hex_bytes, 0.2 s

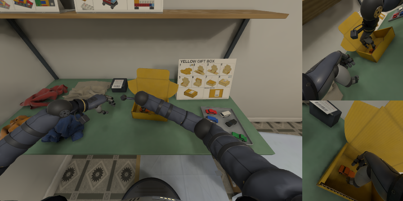R -46 527 452, 0 100 3, 12 -3 99, 25, tips 15 19 124, 16 74 125, 6 44 74, -10 41 64, -22 39 58. L -236 444 369, 19 94 27, -54 34 -77, 36, tips 15 -21 124, 21 -73 126, 4 -72 125, -12 -73 121, -28 -75 110. Base. Head 0 46. Camera 575, 0 72 70, 100 0 0

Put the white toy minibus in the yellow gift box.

73D7B0606800800800BC98008008008008008008008008008007FF80C8097FF8138008008008008008009F9800800800800800800800800800800800800800800800800800800800800
